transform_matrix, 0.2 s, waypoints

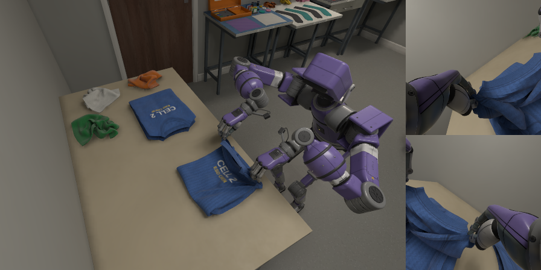R 593 -104 936, 36 0 -93, 93 1 36, 0, tips 15 47 121, 23 55 125, 5 54 124, -12 50 122. L 597 123 936, 36 0 -93, -93 0 -36, 0, tips 17 -46 121, 22 -58 126, 4 -57 125, -12 -51 122. Base. Camera 1033 463 1697, -34 -60 -73, -88 48 2
right matrix: -0.007 0.932 0.363 0.593 1.000 0.006 0.002 -0.104 0.000 0.363 -0.932 0.936; gripper: 0.000; thumb: 0.015 0.047 0.121; index: 0.023 0.055 0.125; middle: 0.005 0.054 0.124; ring: -0.012 0.050 0.122
left matrix: -0.002 -0.932 0.361 0.597 -1.000 0.004 0.005 0.123 -0.006 -0.361 -0.932 0.936; gripper: 0.000; thumb: 0.017 -0.046 0.121; index: 0.022 -0.058 0.126; middle: 0.004 -0.057 0.125; ring: -0.012 -0.051 0.122
base: 0.000 0.000 0.000

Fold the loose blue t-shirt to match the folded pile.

right matrix: -0.005 0.924 0.381 0.583 1.000 0.005 0.002 -0.103 0.000 0.381 -0.925 0.916; thumb: 0.020 0.074 0.105; index: 0.019 0.033 0.115; middle: 0.005 0.045 0.120
left matrix: -0.002 -0.925 0.380 0.589 -1.000 0.003 0.002 0.124 -0.003 -0.380 -0.925 0.916; thumb: 0.020 -0.072 0.106; index: 0.020 -0.033 0.114; middle: 0.005 -0.047 0.119; ring: -0.012 -0.052 0.122
